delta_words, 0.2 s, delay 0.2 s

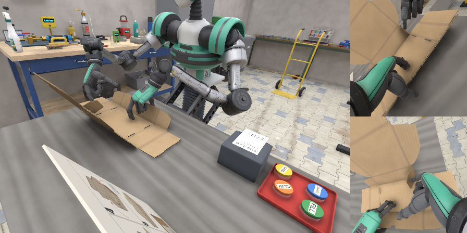R -270 314 707, 74 55 -40, -67 59 -45, 72, tips 15 -12 123, 15 106 123, 6 44 74, -10 40 66, -21 39 59. L -112 387 692, 7 100 7, 89 -9 45, 75, tips 15 -2 124, 23 -92 125, 6 -92 125, -10 -40 66, -21 -39 59. Base. Camera 409, 3 49 87, 100 -7 0

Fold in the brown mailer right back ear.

R right 13 down 16 near 46 tipaway 0 close 2t500499500i501496501m500500500r500500500l499500500 L right 1 down 10 away 1 tipaway 1 tipright 1 open 4t500500500i500500500m500492502r500500500l500500500 B500500500
